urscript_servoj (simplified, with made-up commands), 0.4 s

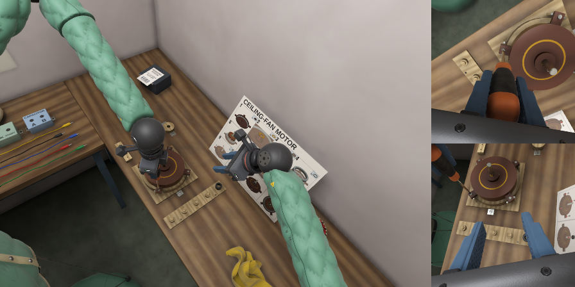R joints 68 35 -77 105 -78 65 -49, 691 48 1102, -22 62 -75, 94 35 1, 46. L joints 102 48 -126 134 -103 66 -136, 519 178 1028, 0 1 -100, 68 73 0, 29. Torso joints 843. Base. Camera 370 -218 1801, 41 40 -82, 79 -60 10
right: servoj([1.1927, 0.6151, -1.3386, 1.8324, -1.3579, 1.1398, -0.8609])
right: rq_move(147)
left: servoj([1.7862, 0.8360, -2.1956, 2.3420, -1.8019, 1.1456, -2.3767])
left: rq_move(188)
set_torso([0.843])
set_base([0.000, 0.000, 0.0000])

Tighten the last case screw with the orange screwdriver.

right: servoj([1.1918, 0.6150, -1.3391, 1.8319, -1.3587, 1.1391, -0.8616])
left: servoj([1.7196, 0.8682, -2.1116, 2.3476, -1.8190, 1.2019, -1.6199])
left: rq_move(211)
set_torso([0.844])
set_base([0.000, 0.000, -0.0004])
